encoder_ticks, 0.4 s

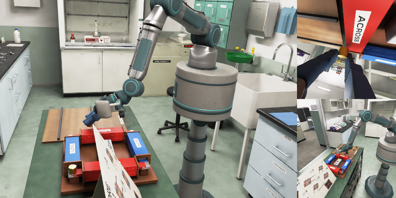R joints -57 63 95 68 -38 -28, 522 501 997, 75 12 -65, -16 99 -1, 25. Torso joints 415. Base. Camera 172 1477 1492, 9 -93 -35, -99 -12 6
1398,2762,3129,2820,1618,1733,25,415,0,0,2048

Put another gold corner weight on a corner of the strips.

1378,2802,3010,2960,1623,1605,0,415,0,0,2048
